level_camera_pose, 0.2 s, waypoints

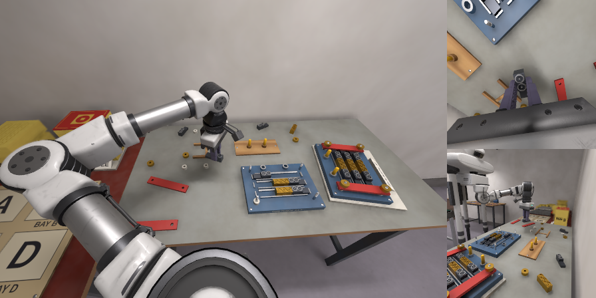R -27 444 412, 0 100 1, -39 0 -92, 20. Base. Camera 553, 0 71 70, 100 0 0
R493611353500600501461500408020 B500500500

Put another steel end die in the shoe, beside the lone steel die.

R509611347500600501479501402012
